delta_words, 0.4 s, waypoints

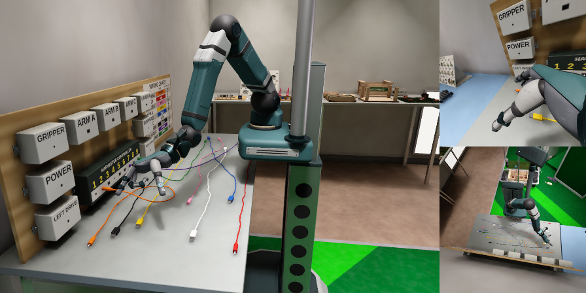R -216 359 725, -2 56 -83, -100 0 3, 72, tips 15 -12 123, 15 106 123, 7 43 74. Base. Camera 491, 0 31 95, 100 1 0

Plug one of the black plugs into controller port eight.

R right 1 tipaway 0 close 1t500500500i500499500m500500499 B574501514
